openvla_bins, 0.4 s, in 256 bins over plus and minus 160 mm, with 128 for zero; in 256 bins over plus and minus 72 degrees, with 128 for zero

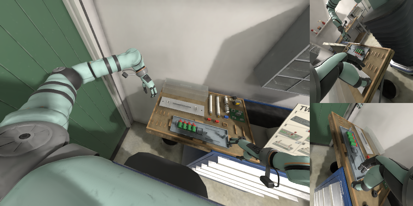R 356 217 463, 0 61 79, -29 -76 59, 37, tips 13 15 104, 20 64 106, 5 64 105. L -32 -54 597, 0 61 79, -78 -49 38, 34, tips 13 -16 104, 20 -63 105, 6 -63 105. Base. Head 18 52. Camera 1559, 0 -61 -79

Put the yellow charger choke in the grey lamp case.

125 127 128 128 128 128 117 128 128 128 128 128 128 128 128 128 125 128 129 128 128 128 107 128 128 128 128 128 128 128 128 128 128 110 128 128 128
